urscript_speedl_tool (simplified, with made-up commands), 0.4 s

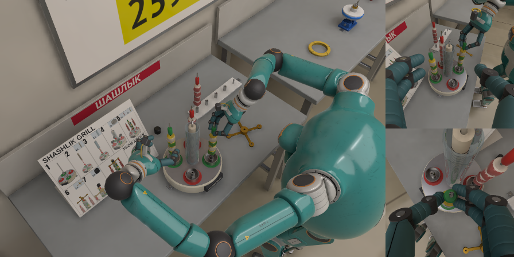R 84 1058 784, -54 84 -10, -26 -5 96, 9, tips 0 -15 145, 12 11 146, -12 12 146. L -92 884 590, 38 47 80, 90 0 -43, 73, tips 0 45 146, 12 -44 147, -12 -44 147. Base. Camera 1334, 0 80 60, 100 0 0

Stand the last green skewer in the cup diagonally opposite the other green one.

right: speedl(in_tool([0.000, 0.000, 0.001, 0.00, 0.00, 0.00]), a=5)
right: rq_move(232)
right: set_thumb([0.000, -0.030, 0.010])
right: set_index([0.000, 0.023, 0.009])
right: set_middle([0.000, 0.022, 0.008])
left: speedl(in_tool([0.000, 0.000, 0.000, 0.00, 0.00, 0.00]), a=5)
left: rq_move(107)
left: set_thumb([0.000, 0.000, 0.000])
left: set_index([0.000, 0.000, 0.000])
left: set_middle([0.000, 0.000, 0.000])
set_base([0.000, 0.000, 0.000])
